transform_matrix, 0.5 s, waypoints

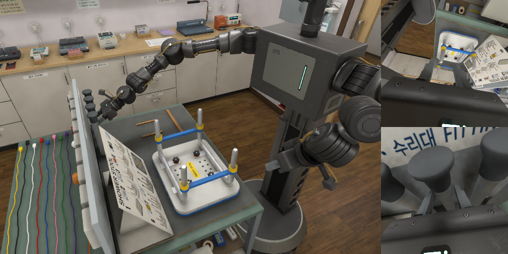R 814 -514 171, 85 -13 -50, -15 -99 0, 48. L 460 270 358, -9 -57 -82, 99 -16 0, 45. Base. Camera 937 553 876, -43 -67 -61, -84 54 -1
right matrix: 0.498 -0.152 0.854 0.814 -0.074 -0.988 -0.132 -0.514 0.864 0.002 -0.504 0.171; gripper: 0.048
left matrix: 0.128 0.988 -0.088 0.460 0.808 -0.155 -0.568 0.270 -0.575 0.001 -0.818 0.358; gripper: 0.045
base: 0.000 0.000 0.000

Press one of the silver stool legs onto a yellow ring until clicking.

right matrix: 0.497 -0.152 0.854 0.813 -0.074 -0.988 -0.133 -0.514 0.864 0.003 -0.503 0.171; gripper: 0.000
left matrix: 0.128 0.988 -0.088 0.460 0.809 -0.155 -0.567 0.270 -0.574 0.001 -0.819 0.359
